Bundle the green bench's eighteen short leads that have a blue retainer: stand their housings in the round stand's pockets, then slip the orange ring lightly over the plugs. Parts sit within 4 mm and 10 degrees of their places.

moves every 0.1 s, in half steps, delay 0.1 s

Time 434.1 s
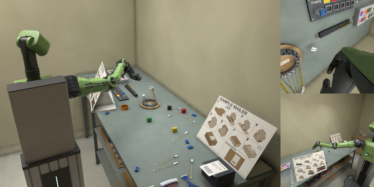C524 R503678716590544497477552582006t518532607i518562608m506543574r490540566e449650631

R504456499513510508500
hold
hold
hold
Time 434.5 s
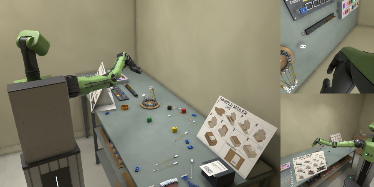C524 R504665716585553494483539590006t518532607i518562608m506543574r490540566e450646631

hold
B500500496
B501500489
B502500480
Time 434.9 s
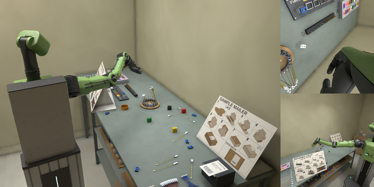C524 R504665716585552493483539590006t518532607i518562608m506543574r490540566e451646631

B503500472
R502500499 B503500465
B503500457
R501498497 B504500451
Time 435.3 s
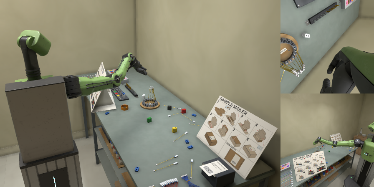C524 R518665707584552487490539591006t518532607i518562608m506543574r490540566e458646626

B505500444
R502500499 B505500439
R502500499500500500500 B506500433
B506500429
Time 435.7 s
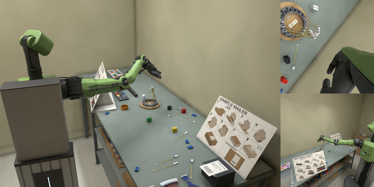C524 R545665684581552473505539592006t518532607i518562608m506543574r490540566e473646614

B507500424
R499500498 B507500420
B507500417
B507499414
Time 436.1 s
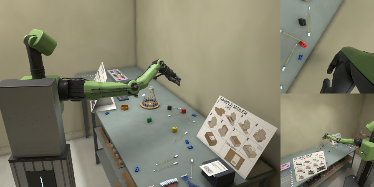C524 R575665646573552456525539589006t518532607i518562608m506543574r490540566e489646594

B508499413
B508499413
R500500500 B507499414
B507499415
